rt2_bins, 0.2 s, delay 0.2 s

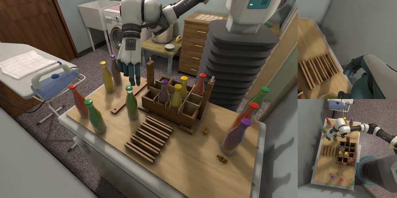R 501 -484 1105, 2 -2 -100, 99 13 2, 39, tips 15 20 124, 24 74 125, 7 74 125, -10 40 66, -21 39 59. Base. Camera 922 -351 1425, -70 -15 -70, -18 98 -3

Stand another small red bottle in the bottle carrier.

0 130 91 125 132 129 102 151 128 128 128 128 128 128 128 128 128 128 128 128 128 128 128 128 128 128
